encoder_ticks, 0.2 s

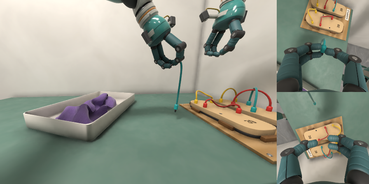R joints 137 71 -105 84 122 -85 38, 548 -246 219, 2 10 -99, 100 -4 1, 24, tips 0 -21 130, 12 20 130, -12 20 131. L joints 127 47 -89 93 -62 49 -89, 512 -94 184, 9 -56 -82, -93 -35 14, 5, tips 0 12 128, 12 -10 130, -12 -10 130. Torso joints 423. Base. Camera 194 5 162, 98 5 -20, 6 -100 0
3612,2861,852,3000,3439,1077,2479,24,0,-21,130,12,20,130,-12,20,131,3493,2582,1040,3105,1341,2611,1034,5,0,12,128,12,-10,130,-12,-10,130,423,0,0,2048

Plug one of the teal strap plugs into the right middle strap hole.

3592,2894,884,3045,3484,1147,2531,24,0,-21,130,12,20,131,-12,20,131,3378,2597,1137,3072,1410,2604,822,0,0,2,122,12,-1,125,-12,-1,125,423,0,0,2048
